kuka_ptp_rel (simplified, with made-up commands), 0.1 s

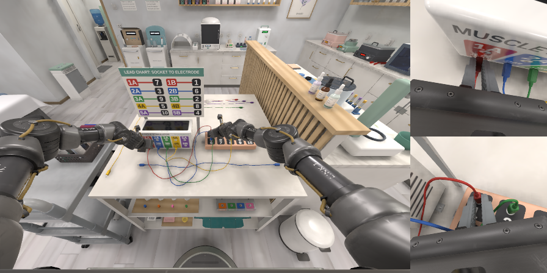R joints 74 3 -116 38 -13 -2 -75, 798 -46 68, 66 38 -65, 50 -87 1, 12. L joints 83 37 -120 76 -31 -19 -53, 684 349 48, 53 0 -85, 0 -100 -1, 12. Torso joints 854. Base. Head 0 45. Camera 126 0 693, 71 0 -71, 0 -100 0

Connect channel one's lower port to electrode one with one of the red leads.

R: PTP_REL {A1 0.81, A2 1.01, A3 0.24, A4 2.65, A5 -0.31, A6 -1.42, A7 0.25}
R: GRIP(0.0)
L: PTP_REL {A1 0.23, A2 0.77, A3 -0.02, A4 1.75, A5 -0.06, A6 -1.06, A7 0.26}
L: GRIP(0.0)
